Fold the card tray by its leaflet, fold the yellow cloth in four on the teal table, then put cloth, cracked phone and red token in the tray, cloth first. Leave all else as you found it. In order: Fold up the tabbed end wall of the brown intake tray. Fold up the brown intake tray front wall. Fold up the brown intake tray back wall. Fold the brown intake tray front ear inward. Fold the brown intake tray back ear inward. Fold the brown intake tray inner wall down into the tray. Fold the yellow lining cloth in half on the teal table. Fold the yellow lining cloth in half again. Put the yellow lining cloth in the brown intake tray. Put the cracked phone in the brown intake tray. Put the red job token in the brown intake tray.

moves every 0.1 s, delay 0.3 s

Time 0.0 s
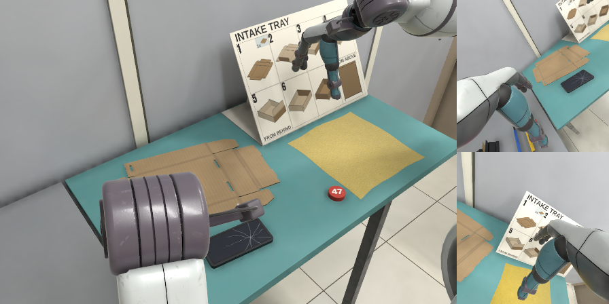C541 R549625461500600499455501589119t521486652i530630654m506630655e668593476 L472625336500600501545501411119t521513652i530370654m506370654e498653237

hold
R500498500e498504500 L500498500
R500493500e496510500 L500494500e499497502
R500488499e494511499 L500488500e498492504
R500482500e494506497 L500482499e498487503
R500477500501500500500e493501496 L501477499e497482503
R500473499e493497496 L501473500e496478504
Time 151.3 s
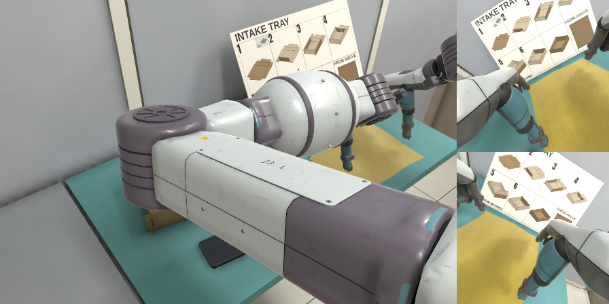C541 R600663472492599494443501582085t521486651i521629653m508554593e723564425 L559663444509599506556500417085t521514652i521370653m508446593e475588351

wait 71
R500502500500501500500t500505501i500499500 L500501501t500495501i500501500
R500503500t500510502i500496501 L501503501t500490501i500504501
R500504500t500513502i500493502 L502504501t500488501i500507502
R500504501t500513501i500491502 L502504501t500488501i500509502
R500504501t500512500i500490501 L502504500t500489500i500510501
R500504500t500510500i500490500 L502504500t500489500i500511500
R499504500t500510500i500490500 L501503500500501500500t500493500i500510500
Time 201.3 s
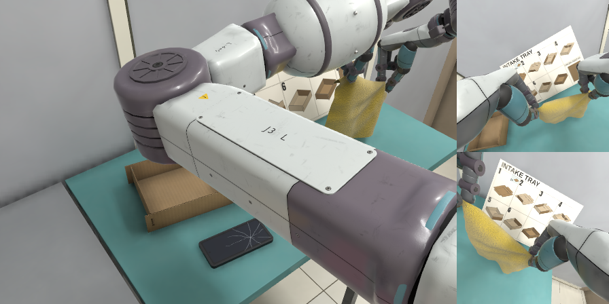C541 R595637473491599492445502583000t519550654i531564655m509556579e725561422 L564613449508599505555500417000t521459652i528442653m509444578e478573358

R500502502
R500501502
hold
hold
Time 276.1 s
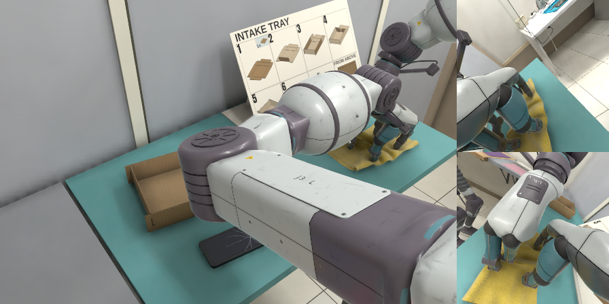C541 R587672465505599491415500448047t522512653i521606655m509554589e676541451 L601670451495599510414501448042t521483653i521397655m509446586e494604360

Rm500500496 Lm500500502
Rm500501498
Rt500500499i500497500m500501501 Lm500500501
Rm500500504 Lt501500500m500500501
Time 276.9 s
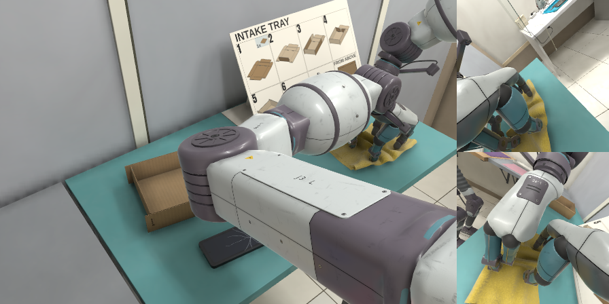C541 R587672465505599491415500447041t522517653i521602655m509554586e676541451 L601670451495599510414501448042t521484653i521397654m509446591e494604360

Rm500500502
Lm500500501
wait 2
Rt500498500i500499500m500500501 Li501500500
Rt500493500i500505500 Lt500503500i500498500
Rt500487500i500510500m500500502 Lt501507500i500496500m500500501
Rt500487500i500512500 Lt501508500i500495500
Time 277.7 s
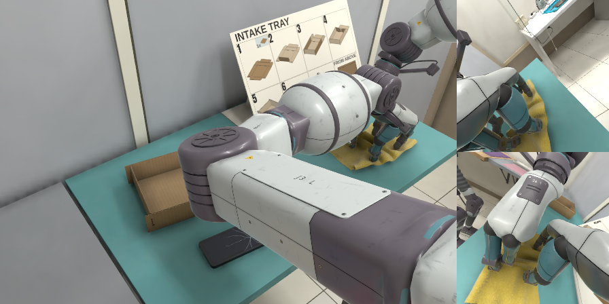C541 R587672465506599491415500447042t522516653i521602655m509555591e676541451 L601670451495599510414501448042t521484653i521397654m509446592e494604360

Rt500491500i500512500 Lt501508500i500494500
Ri500508500 Lt500507500i500493500
Ri501505499
Lt500505500i500495500
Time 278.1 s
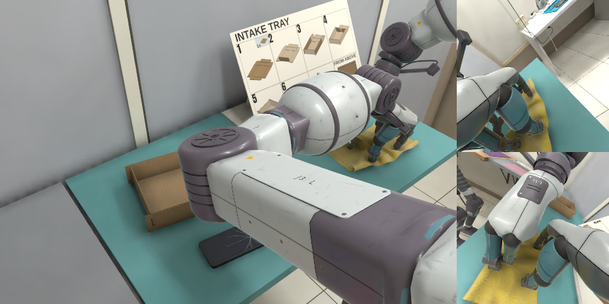C541 R587672465506599491415500448059t521504653i521612655m509554592e676541451 L601670451495599510414501448048t521489653i521396654m509446592e494604360

Rt500503500i500499500
Rt500509500i500492501m500500497
Rt500510501i500490502m500499496 Lt501502500
Rt500506500i500492501 Lt501501501
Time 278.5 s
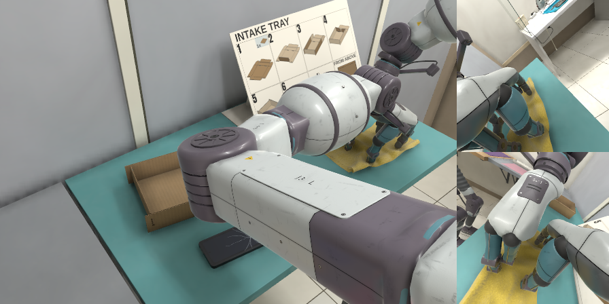C541 R587672465506599491415500448064t522501653i522618654m509554593e676541451 L601670451495599510414501448055t521493653i521391654m509446593e494604360

Rt500502500i500495500m500500496
Rt500499500i500498500m500500496 Lt501500501i501500501
Rt500499500m500501497 Lt501497500i501504500
Ri500498500m500501500 Lt501490500i501510501m500500497
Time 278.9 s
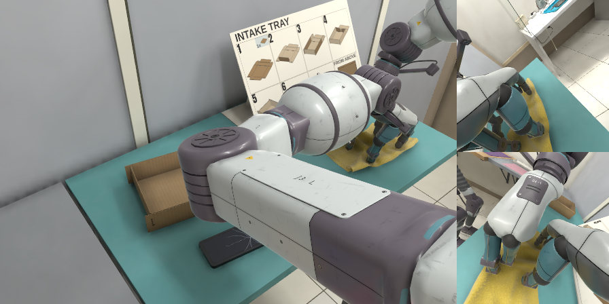C541 R587672465506599491415500448053t522509654i521612655m509554589e676541451 L601670451495599510414501448056t521494653i521390654m509446593e494604360

Rm500500502 Lt501483499i501516500m500501496
Rm500500503 Lt501482499i501517500
Rm500500503 Lm500500496
Lt501492499i501510499m500500496
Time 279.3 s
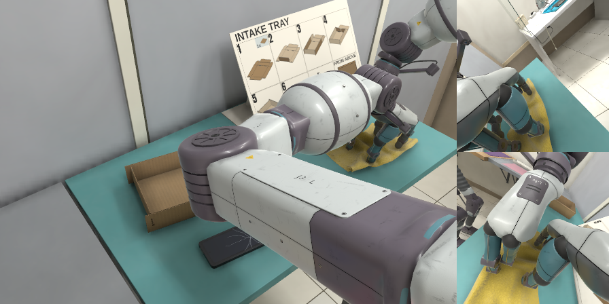C541 R587672465506599491415500448055t522509654i521613655m509555585e676541451 L601670451495599510414501448054t521493654i521391655m509446592e494604360

Ri500498500m500500502 Lt500495500m500500496
Lt500497500i500505499m500500496
Li500503500
Rm500500501 Lt500499500m500499499
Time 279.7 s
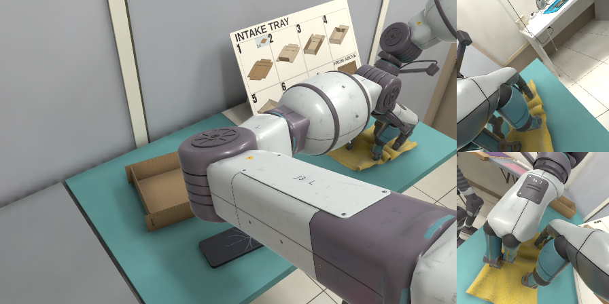C541 R587672465506599491415500448055t522509654i521613654m509555589e676541451 L601670451496599510414501448031t522476653i522405654m509446586e494604360

Li500501500m500499502
Rt499498500i500499501 Lt500502500i500498500
Rt499493500i500503501m500500501 Lt500510501i500491501m500500505
Rt499488500i500506501m500500502 Lt500518501i500482501m500500507
Rt500489500i500508500 Lt500521501i500480501m500500507
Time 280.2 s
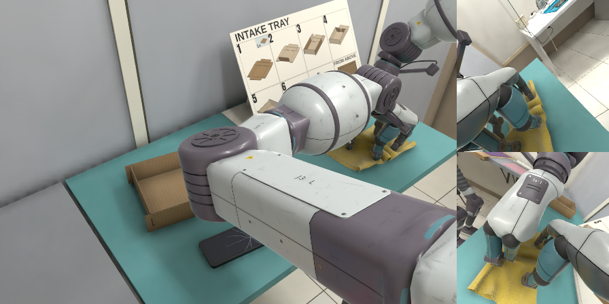C541 R587672465506599491415500448055t522509654i521613654m509554591e676541451 L601670451495599510414501448028t521475653i522408654m509446583e494604360

Ri501506499 Lt500518499i499481499m500500505
Rt501496499i501504499 Lt501512499i500486499
Lt501510499i500492499
Li500498500
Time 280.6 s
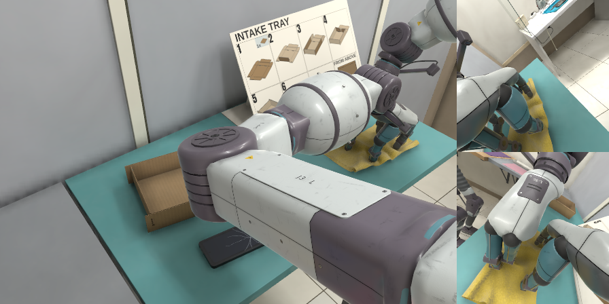C541 R587672465506599491415500448068t521498654i521619655m509554592e676541451 L601670451496599510414501448049t521490654i522396655m509446591e494604360

Lt500501500
Lt501493501i501507501m500500499
Rt500501500i500501500 Lt501485501i501513502m500501496
Lt501479500i501520501
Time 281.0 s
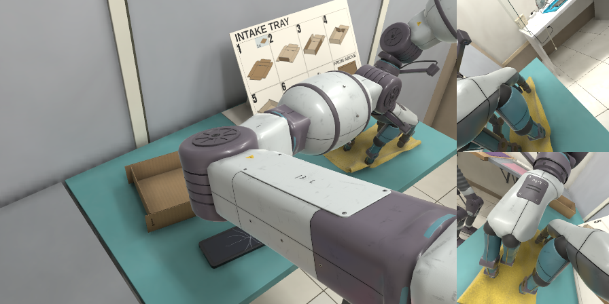C541 R587672465506599491415500448073t522494653i522622654m509554593e676541451 L601670451495599509414501448066t521500653i521383654m509446593e494604360

Lt501482500m500500496
Lt501489500i501511500m500500496
Ri500499500 Lt501493499i501508499m500500496
Lt501495499i501505499m500500496
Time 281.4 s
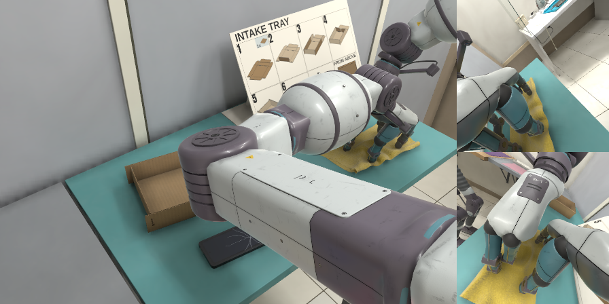C541 R587672465506599491415500448073t522495653i522622654m509554593e676541451 L601670451495599510414501448046t521487654i521394655m509447589e494604360

Lm500500496
Lt500497500i500504500
Ri500498500 Lt500498500i500503500m500499499
Lt500499500i500502500m500499502
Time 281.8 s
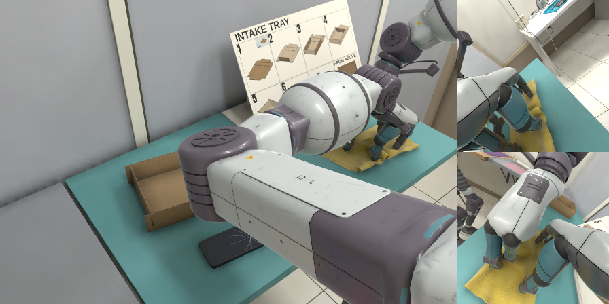C541 R587672465506599491415500448073t522495653i521622654m509554593e676541451 L601670451495599510414501448037t521481653i522401654m509446584e494604360

Ri500498501 Lm500500504
Lm500500504
Lm500500504
Ri500498501 Li500501500m500500503
Lm500500503
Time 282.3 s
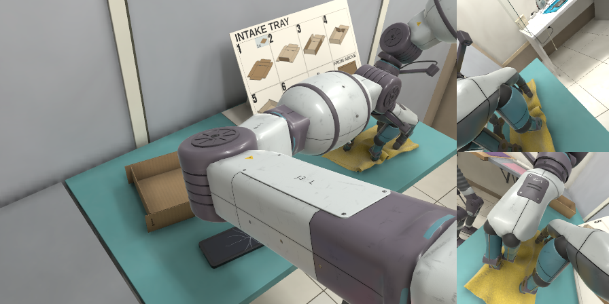C541 R587672465506599491415500448073t522495653i521622654m509554593e676541451 L601670451495599510414501448037t521481653i521401654m509446585e494604360

Ri500498500
Ri500498500 Lt501500500
Lm500500501
hold
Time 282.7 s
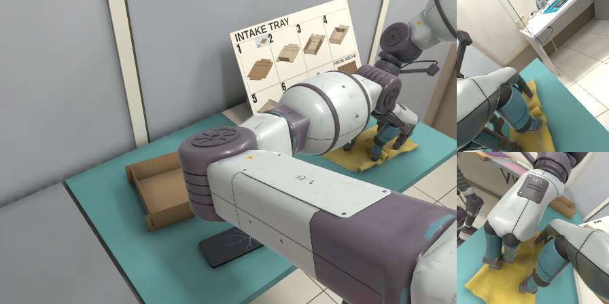C541 R587672465506599491415500448072t522495653i521621655m509554593e676541451 L601670451495599510414501448037t521481653i521401654m509446589e494604360

R500499501 L497502501m500500501
R499494502i500497500 L494496504
R498492502 L493493505
Ri500501500 L497494503
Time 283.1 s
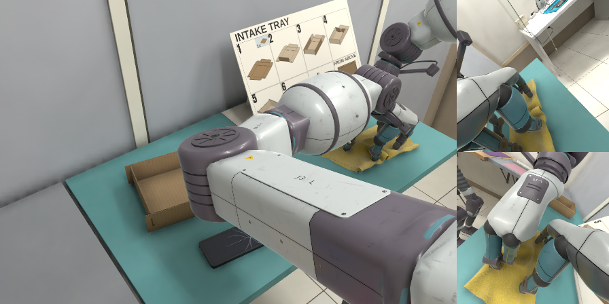C541 R587672465506599491415500448072t522495653i521621655m509554593e676541451 L601670451495599510414501448037t521481653i521400654m509446591e494604360

R500499499 L500498500t500505500i500497500m500500502
Ri500502500 Lt500508500i500494500
Lt500511500i500491500
Lt500512500i500490500
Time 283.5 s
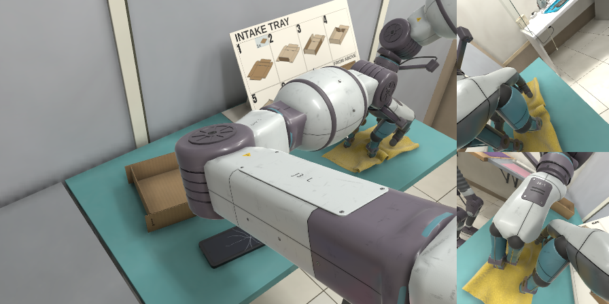C541 R587670466506599491415501448071t522495653i521619655m509554593e676539451 L599668453495599509414501448037t522480653i521401654m509446591e493603360

Li500492500
Li500495500
hold
hold
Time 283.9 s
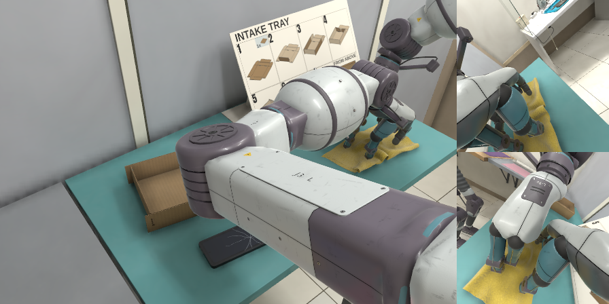C541 R587670466506599491415501448072t522495653i521621655m509554593e676539451 L599668453495599509414501448052t522491653i521392655m509446593e493603360

R500497500t500503501 L500498500t500496500i500501500
R500495500t500507501i500496500 L500495500t500492500i500505500
R500496500t500510500i500493500 Lt500489500i500508500
Rt500511500i500490500 Lt500489500i500510500
Rt499510500i500490500 Lt500489500i500511500
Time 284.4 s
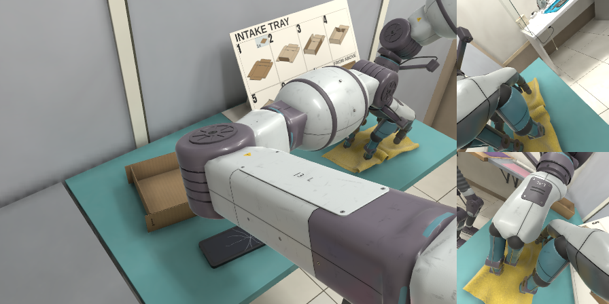C541 R587669466507599491415501448071t522496653i521621655m509554593e676539451 L599668453495599509414501448059t522495653i521388655m509446593e493603360

Rt499510500i500490500 L500500500t500490500i501511500
Rt500510500i500489500 Lt500500501i501503500
Rt500509500i500490500 Lt500491499i501511499m500500498
Rt500500499i500498500 Lt500501500i500502500m499500500
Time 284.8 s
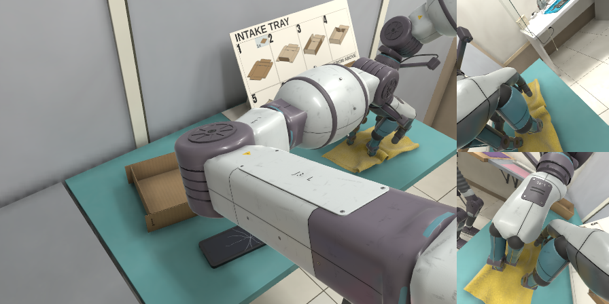C541 R587668466506599491415501448054t522508654i521610655m509554593e676538451 L599667453495599509414501448040t522482653i521399655m509446593e493602360

Rt500510499i501489499m500500498 Lt500497500i500503500m500500501
Rt500499500i500497500m499500500 Lt501492499i501508499m500500499
Rt500503500i500497500m500500501 Lt500500501i499500500m500500501
Lt500497500i500503500m500499500
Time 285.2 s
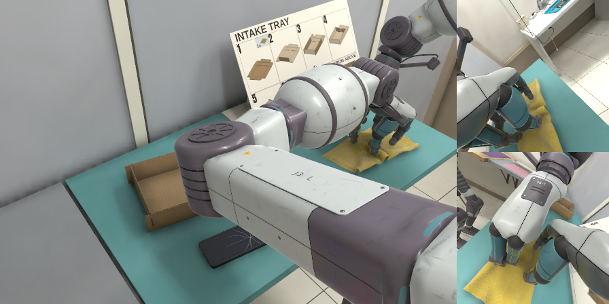C541 R587668466506599491415501448038t521518653i521599655m509554593e676538451 L599667453495599509414501448028t522475653i522409654m508446592e493602360

L500501500t499504501i499496501m500500501
R500502500 L500503500
R500505500 L500505500
R500507500 L500507500i500499500
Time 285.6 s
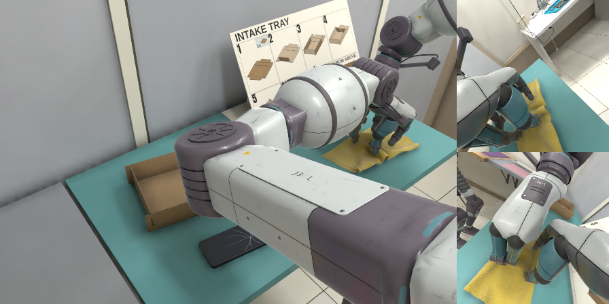C541 R587668466506599491415501448034t521521653i522595655m509554593e676538451 L599667453495599509414501448026t522474653i522411654m508446593e493602360

R500508500 L500508500
R500508500 L500508500
R500507500 L500507500
R500505500
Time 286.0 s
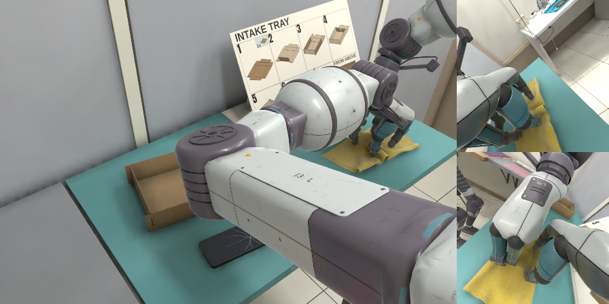C541 R587670466507599491415501448033t521521653i522595655m509554593e675539451 L599669453495599509414501448028t521475654i522409655m509446593e493603360

hold
R501505501i500502500
Lt501500499
Ri499503500 Li500499500
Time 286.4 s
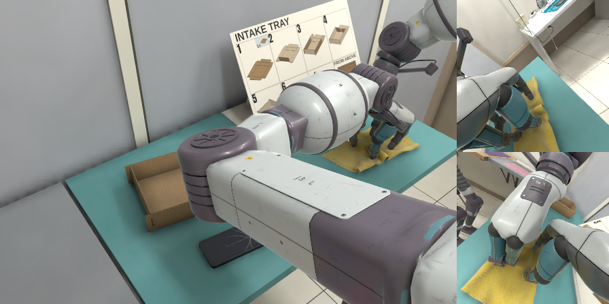C541 R587672465506599491415500448033t521521653i522593654m509554593e675541451 L599670453495599510414501448029t521476654i522409655m509446593e494604360

Rt500501500i500500501 Lt501497500i500501500
Rt500504500i500496500 Lt500496500i500504500
Rt500505500
Ri501495500 Lt500495500
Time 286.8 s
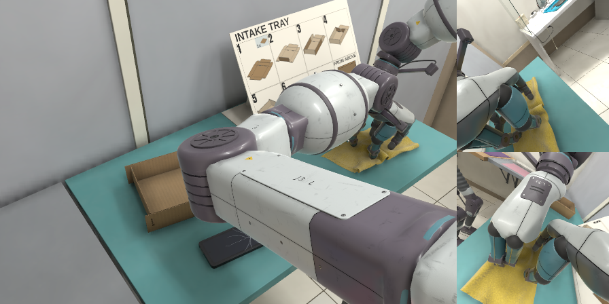C541 R587672465506599491415500448033t521521653i522594654m509554593e675541451 L599670453495599510414501448028t521476653i522409655m509446593e494604360

Rt500504500 Li501505500
Rt500504500 Lt501496500i501505500
Ri500496500 Lt501495500i501506500
Rt500504500i500496500 Li501506500
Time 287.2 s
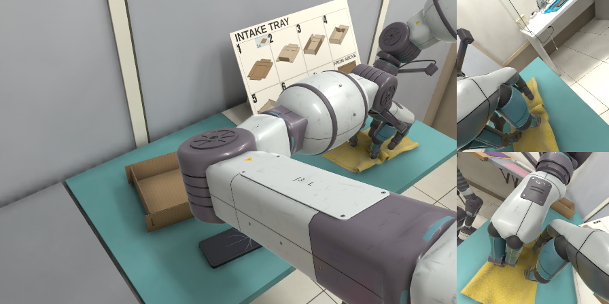C541 R586672465506599491415500448028t521525653i522592654m509554593e675541451 L599670453496599510414501448026t521473653i522409655m509446593e494604360

Lt500496500i501507500
Rt500504500i501495500 L498506500t500496500i501508500
Rt500504500 L498506500t500496500i501508499
Ri501495500 Lt500496500i501510499
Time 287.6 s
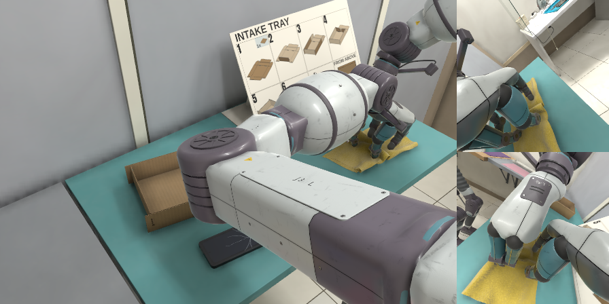C541 R586672465506599491415500448024t522528653i522590655m509554593e675541451 L599670453496599510414502448022t521470653i522411655m509446593e494604360

Rt499504500i500495500 Lt500496500i501510499
Rt499504500i500495500 Lt500496500
Rt500504500i501495500 Lt500496500i501508500
Rt500504500i501494500 Lt500496500i501508499
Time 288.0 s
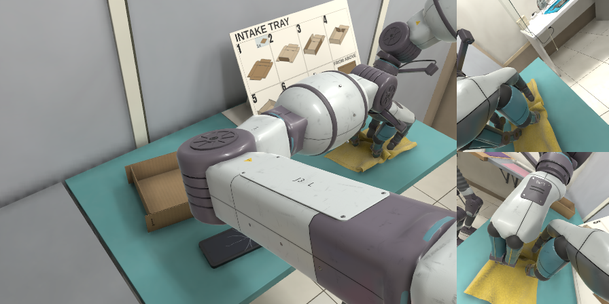C541 R586672465506599491415500448018t522532653i523587655m509554593e675541451 L600670453496599510414502448015t521466653i523416655m509446593e494605360

Rt500504500 Lt500496500i501509499
Rt500504500i500499500 Lt500495500i502511499
Rt500504500 Lt500495500i501509499
Rt500504500 Lt500495500i502510499
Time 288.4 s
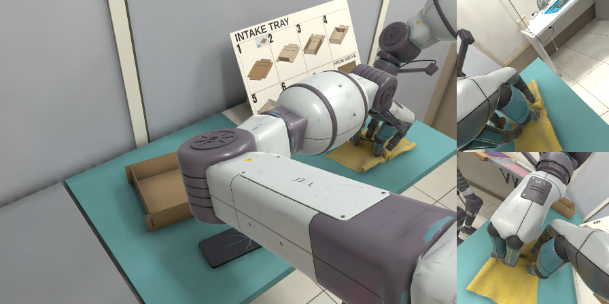C541 R586672465506599491415500448012t521536653i523584655m509554593e675541451 L600670453496599510414502448008t522461653i523420656m509446593e494605360

Rt500504500 Lt500495500i502511499
Rt500505500 Lt500495500
Rt500505500 Lt500494499i502513497
Rt500505500 Lt500496499i501510498
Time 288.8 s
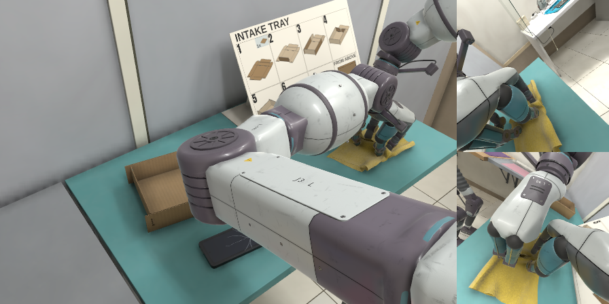C541 R587672465506599491415500448008t522540653i523582655m509554593e675541451 L600670453496599510414502448002t522457654i523424656m509446593e494605360

Rt500505500 Lt501491497i502516496m500500499
Rt500505500 Lt502484495i504522494m500500496
Rt499505500 Lt502480493i504526491
Rt499506499 Lm500500496
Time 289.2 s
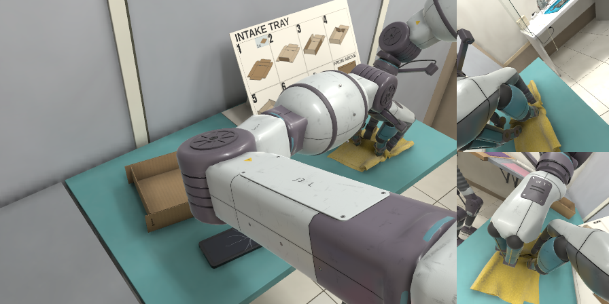C541 R587672465506599491415500448003t522545654i523583655m509554593e675541451 L600670453496599510414502448000t521456654i524427657m509446593e494604360

Rt499507499 Lt502482494m500500496
Rt500507498i501494499m500500499 Lm500500496
Rt501511496i502488497m500499496 Lm500500496
Rt501514494i502483496 Lm500500496
